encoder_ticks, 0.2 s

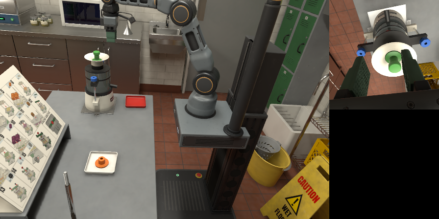R joints 21 22 71 0 88 -22, 512 -175 1198, 0 1 -100, 0 100 1, 50. Torso joints 521. Base. Camera 356 991 1555, -10 -84 -54, -99 6 9
2291,2293,2853,2051,3051,1803,50,521,0,0,2048

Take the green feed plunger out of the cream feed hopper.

2267,2327,2812,2054,3054,1827,50,521,0,0,2048
